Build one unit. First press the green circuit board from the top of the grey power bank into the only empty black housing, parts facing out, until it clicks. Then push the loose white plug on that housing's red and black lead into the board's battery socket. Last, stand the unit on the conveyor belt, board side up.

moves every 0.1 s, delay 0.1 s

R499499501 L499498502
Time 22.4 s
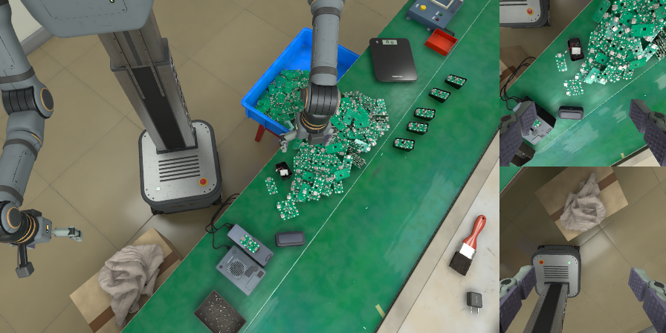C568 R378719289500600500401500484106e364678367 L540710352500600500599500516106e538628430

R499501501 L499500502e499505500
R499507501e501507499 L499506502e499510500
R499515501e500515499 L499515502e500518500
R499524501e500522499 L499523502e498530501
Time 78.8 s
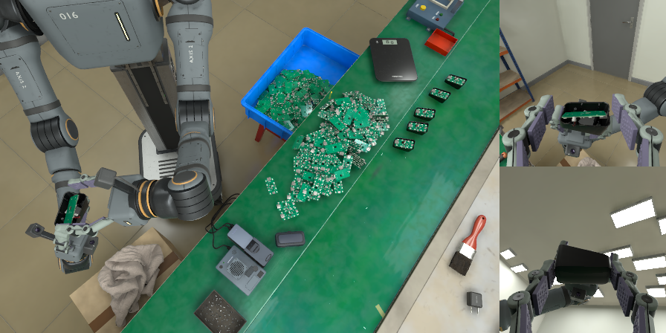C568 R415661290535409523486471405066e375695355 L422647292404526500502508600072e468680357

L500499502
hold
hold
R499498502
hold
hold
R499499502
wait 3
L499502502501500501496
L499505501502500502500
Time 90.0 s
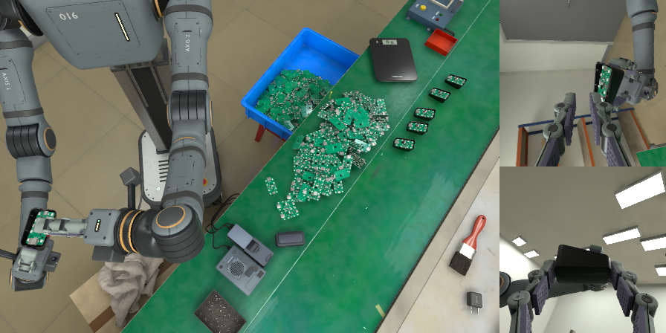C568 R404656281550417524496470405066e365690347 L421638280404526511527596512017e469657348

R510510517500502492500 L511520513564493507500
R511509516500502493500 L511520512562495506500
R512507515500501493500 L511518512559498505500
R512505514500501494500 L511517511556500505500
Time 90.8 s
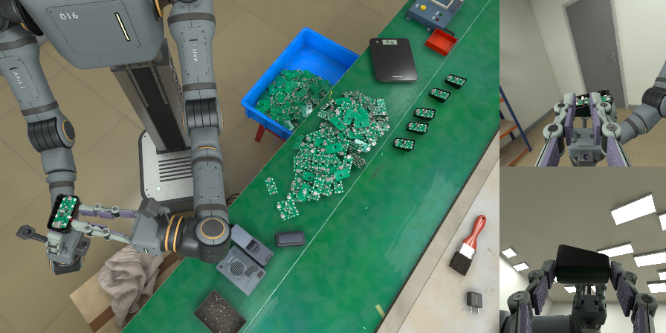C568 R412661289537410522488472405066e372696355 L428650287401495516515516598017e473676355

R508498506500500498500 L507500505514500500500
hold
R501499502
hold
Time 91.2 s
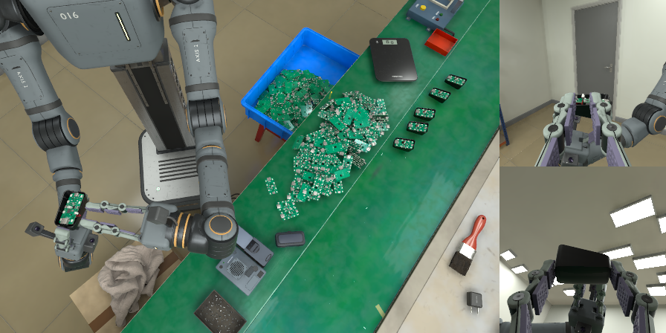C568 R415661291535409522487472405066e375697356 L431651288401492514514500599017e475679357

hold
hold
hold
hold
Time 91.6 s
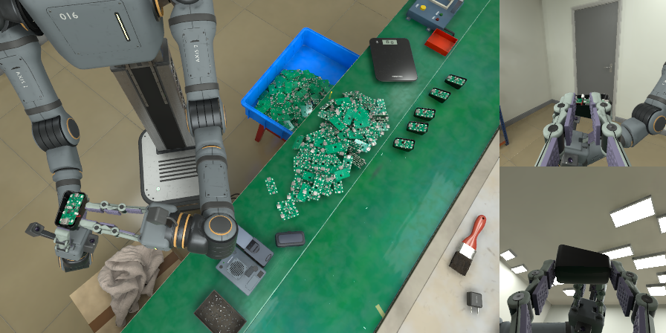C568 R415661291535409522487472405066e375696356 L431651288401492514514500599017e475679357

R499499500 L499498501
L499498500
hold
hold
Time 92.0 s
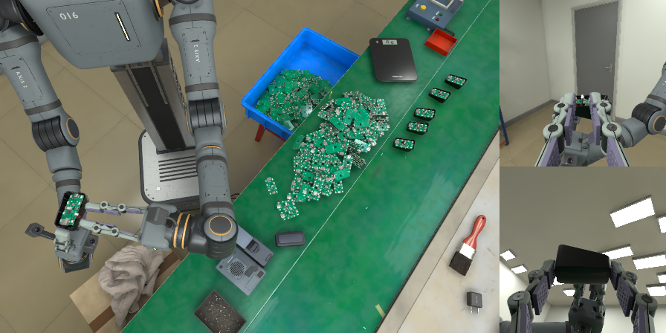C568 R415661290535409522487472405066e375696356 L431650287401492514514500599017e475679357

hold
hold
L499500502502499506500
L498501502503499512500
L496503503506499521500
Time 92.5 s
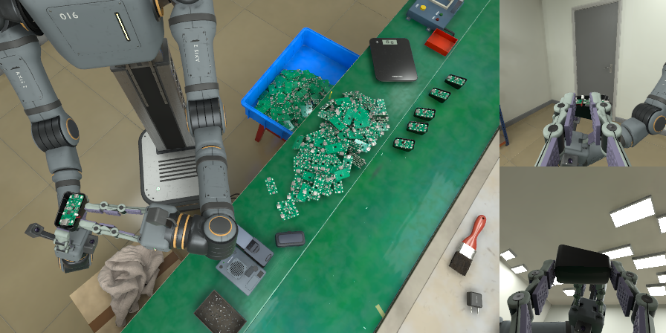C568 R414661290535409522487472405066e375696355 L431650287401491514514500599017e474679357

L494503503508498528500
L493504503509498531500
L493504503509498529500
R499498502 L491502503506499522500
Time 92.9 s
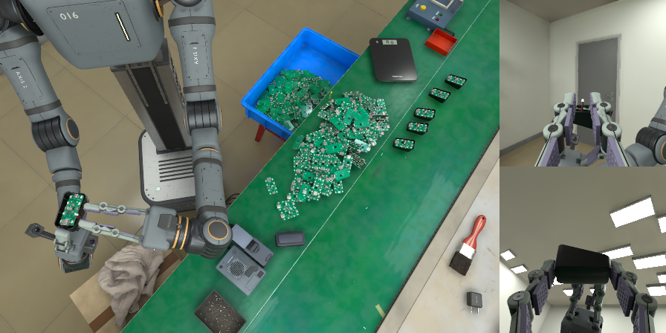C568 R415661290535409522487472405066e375696355 L429652288408463511513496599017e471686362

L490500503504499515500
L492499503
hold
hold
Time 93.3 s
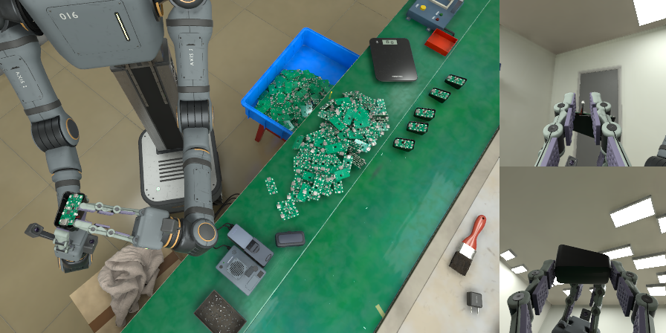C568 R414661290535409522487472405066e375696355 L426652288417445507513493599017e465691365

hold
L499498502500500500482
hold
hold
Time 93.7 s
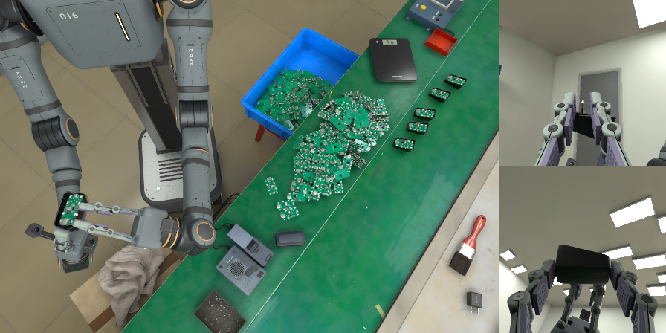C568 R414661290535409522487472405066e375696355 L426652288417444507513493599017e465691366

hold
hold
hold
hold
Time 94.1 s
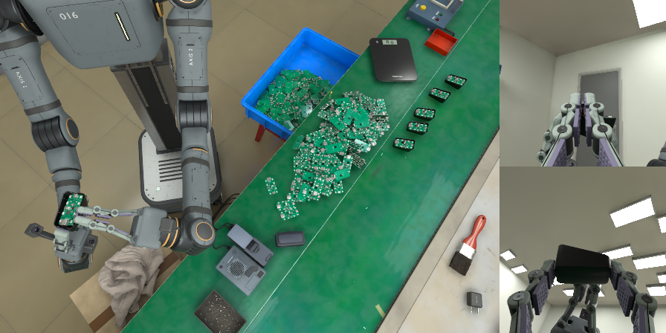C568 R414661290535409522487472405066e375696355 L426652288417444506513493599003e465691366

hold
L499498502499501495500
L499498502497501489500
L499497502495501481500
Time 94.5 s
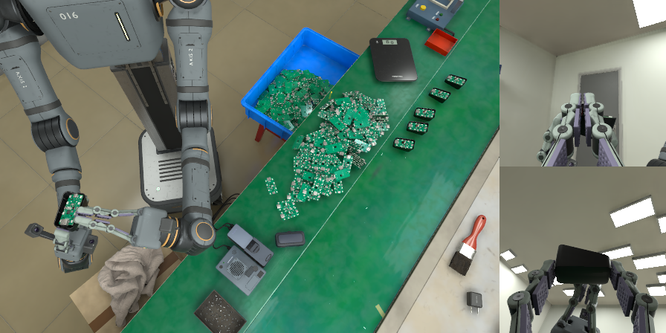C568 R414661290535409522487472405066e375696355 L425652288417445507513493599002e465691366

L499497502494501476500
L499496502494501473500
L498496502493501471500
L497496502493501471500
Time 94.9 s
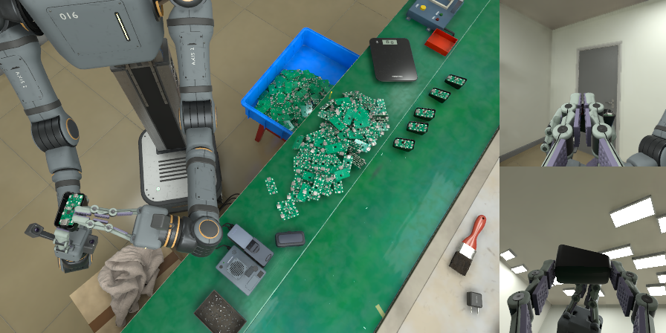C568 R414661290535409522487472405066e375696355 L425652288406466511513495599002e469687362

L497496502493501472500
L497497502494501475500
L498497502495501480500
L499498502497501487500
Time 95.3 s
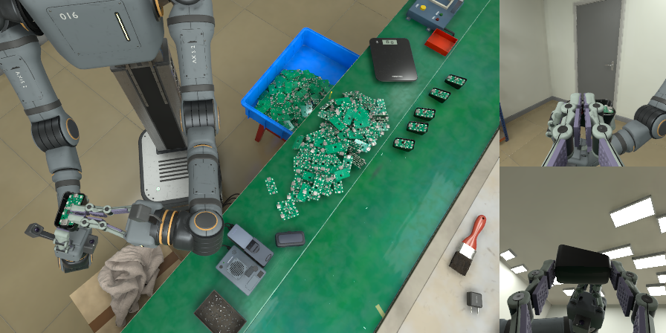C568 R414661290535409522487472405066e375696355 L424651288401498513513499599002e471680357

hold
hold
hold
hold
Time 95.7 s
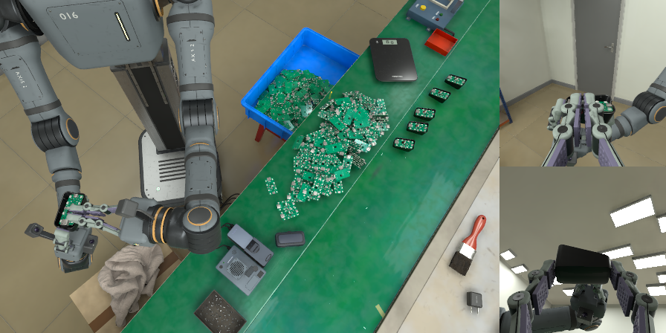C568 R414661290535409522488472405066e375696355 L424650289401509514514500599002e471677355

hold
R500498502500498502500 L500499503500498498500
R500498502500496505500 L500500503499495496500
R500498501500492510500 L501501505499491497500
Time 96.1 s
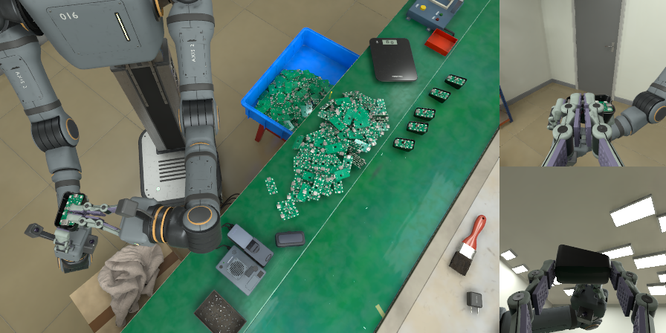C568 R414661290536409522489472405066e375696355 L424650289401510513513499599002e471677355

R500497501501488515500 L503502506500488500500
R501497501501485520500 L504503507501485503500
R501497501502483522500 L505504507502484505500
R502497501502483522500 L505504508502484506500
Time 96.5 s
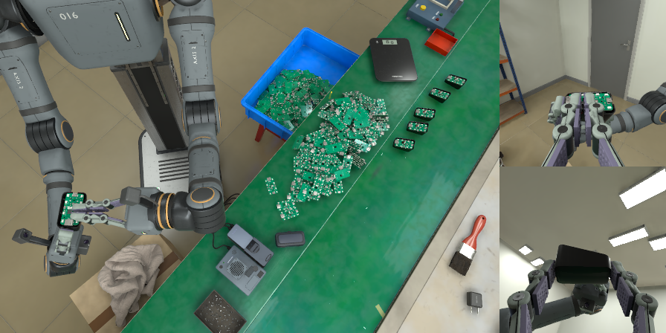C568 R415661290548416527507472404066e372696354 L425651290401511499499499600002e471684360

R501497501501484521500 L504503507503485505500
R501497501501488517500 L502502506503488501500
R501498502501491512500 L501501504503491498500
R500498502500495507500
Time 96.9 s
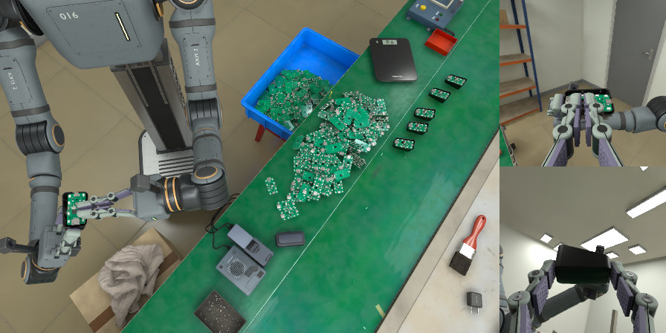C568 R415661290560428535529478407066e368693350 L426653292402508483482496598002e471693368

hold
hold
R501499502500500500500
hold
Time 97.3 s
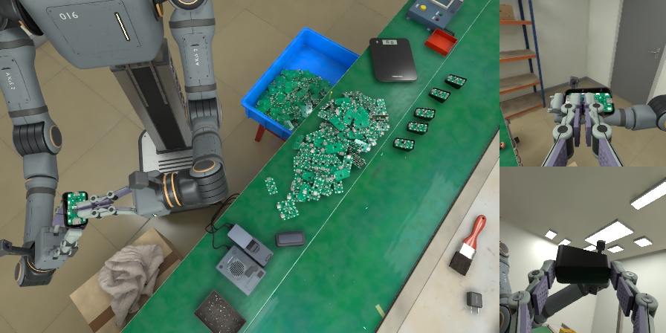C568 R415660290562431537533479408066e367692349 L426653292402509480479495598002e471694369

hold
R500498502 L499499502
hold
L499500502500500499500
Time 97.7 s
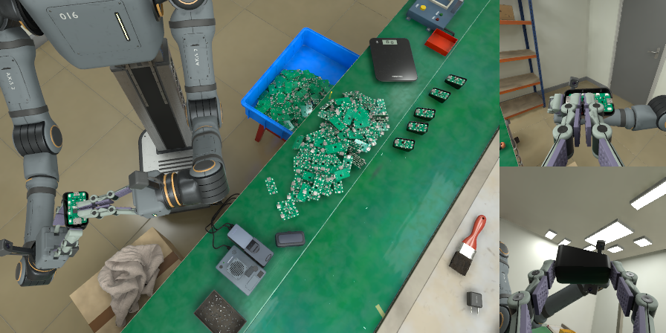C568 R415660290562430537532479408066e367692349 L426653292402509480479495598002e471694369

L498500502500500498500
L497501503500500497500
L497501503501500497500
L497501502
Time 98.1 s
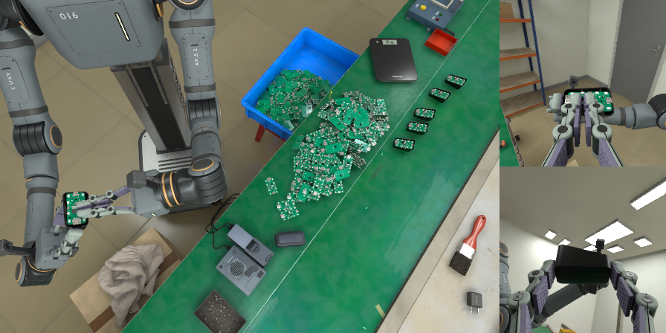C568 R415661290562431537532479408066e367692349 L426653292403511480479495598002e471694369

L498501501
L498502500500501499500
L498502500
hold
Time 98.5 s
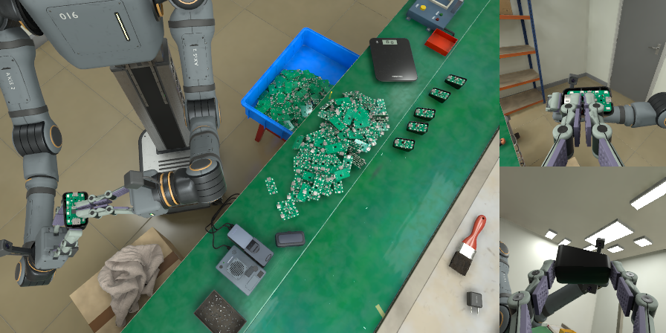C568 R415661290562431537532480408066e367692349 L425654292403513480480495598002e470694369

hold
hold
L499499501
L500498502
L499498503
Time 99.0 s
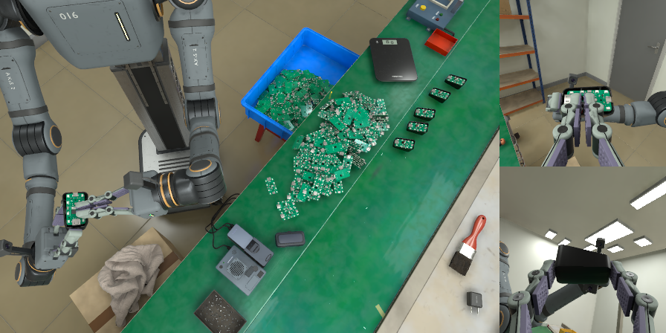C568 R415661290562431537532480408066e367692349 L425654292403513481480495598002e470694368

L499499504
L498500504
L498501504
L498502502
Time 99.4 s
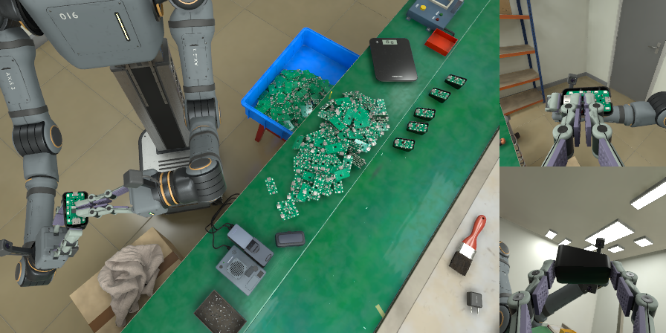C568 R415661290561431537533479408066e367692349 L425654293403513480480495598002e470694369

L498502501
L498502499
L499502499
L499501499
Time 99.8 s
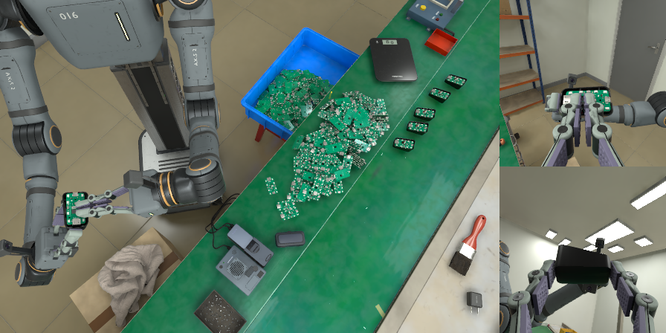C568 R415661290562431537533479408066e367692349 L425654292403513481480495598002e470694369

hold
hold
hold
hold
